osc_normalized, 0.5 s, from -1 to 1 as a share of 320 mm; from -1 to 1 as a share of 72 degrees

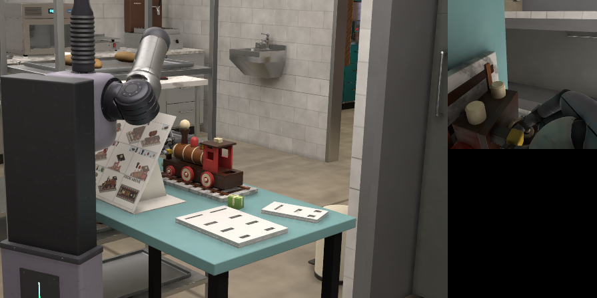R 443 -50 97, -22 -62 -75, 94 -35 1, 5, tips 13 27 105, 13 51 105, 6 38 56, -9 35 50. Base. Camera -1501 -1121 615, 89 40 -22, 41 -91 2

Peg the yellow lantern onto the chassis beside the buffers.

[-0.001, 0.000, -0.019, 0.002, 0.003, -0.001, 1.00, -0.004, -0.001, 0.000, 0.000, 0.000, 0.000, 0.000, 0.000, 0.000, 0.000, 0.000, 0.000, 0.000, 0.000, 0.000]
